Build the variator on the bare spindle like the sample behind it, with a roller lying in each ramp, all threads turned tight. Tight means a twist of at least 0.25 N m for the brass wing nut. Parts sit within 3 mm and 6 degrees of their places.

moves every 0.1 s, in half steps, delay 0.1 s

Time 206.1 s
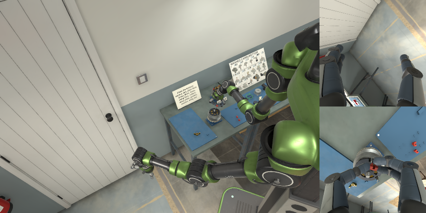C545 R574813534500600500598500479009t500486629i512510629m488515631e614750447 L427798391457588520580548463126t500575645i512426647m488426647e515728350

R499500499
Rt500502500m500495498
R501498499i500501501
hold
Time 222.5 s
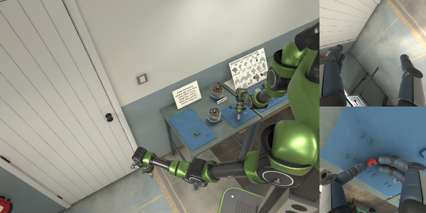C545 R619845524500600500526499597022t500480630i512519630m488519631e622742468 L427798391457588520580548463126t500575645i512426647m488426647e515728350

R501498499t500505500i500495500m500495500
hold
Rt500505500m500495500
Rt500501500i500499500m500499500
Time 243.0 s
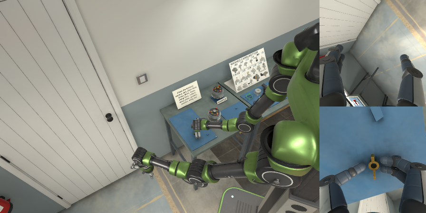C545 R527846489500600502503502400030t500476629i512523631m488523631e596749435 L427798391457588520580548463126t500575645i512426647m488426647e515728350

hold
Rt500505500i500494499m500495500
hold
Rt500505500m500495500
Rt500505500i500495500m500495500
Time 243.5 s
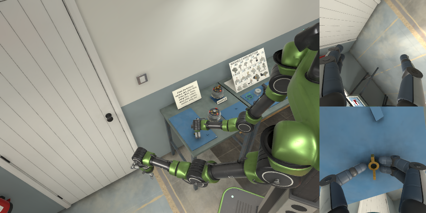C545 R527846489500600502503502400022t500480629i512518631m488519631e596749435 L427798391457588520580548463126t500575645i512426647m488426647e515728350

Rt500505500i500495500m500495500
Rt500505500i500495500m500495500
Rt500501500i500499500m500495500
Rt500501499m500500499
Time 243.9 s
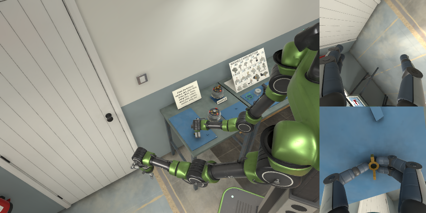C545 R527845489500600502503502400014t500484630i512515631m488515631e596749435 L427798391457588520580548463126t500575645i512426647m488426647e515728350

Rt500503498i500498499m500498499
Rt500505497i500497498m500498498
R503494500
R503484500
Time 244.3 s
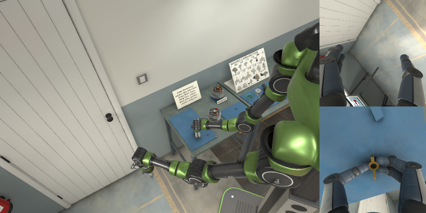C545 R527846489500600502503502400013t500485629i512515631m488515631e596749435 L427798391457588520580548463126t500575645i512426647m488426647e515728350

R506470503
R510458506500502500500t500503499i500496498
R525446520
R545434537500504500500
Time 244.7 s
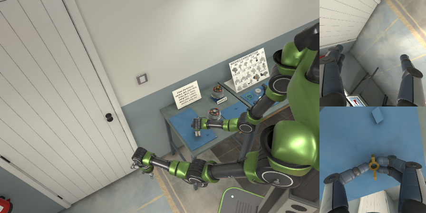C545 R528840490500600502503502400013t500485629i512515631m488515631e600751433 L427798391457588520580548463126t500575645i512426647m488426647e515728350

R564428552500506500500m500497498
R574426561500508500500t500504498i500495498m500496498
R580426566500508500500t500505498
R583428569500508500500
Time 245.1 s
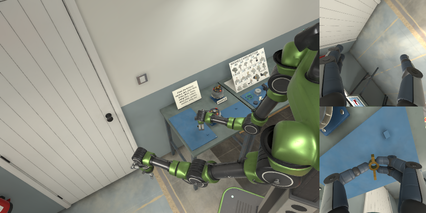C545 R539828499500600501499501400013t500485629i512515631m488515630e609752431 L427798391457588520580548463126t500575645i512426647m488426647e515728350

R583432569501508499500
R580434569501508499500i500495497
R576442562501508499500
R565450553
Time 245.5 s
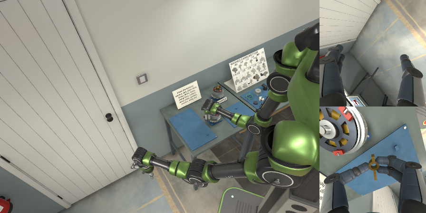C545 R554816512500600501494501400013t500485629i512515631m488515631e613753431 L427798391457588520580548463126t500575645i512426647m488426647e515728350

R550462540501504499500
R534472528
R521484516500502500500
R510492506t500503499
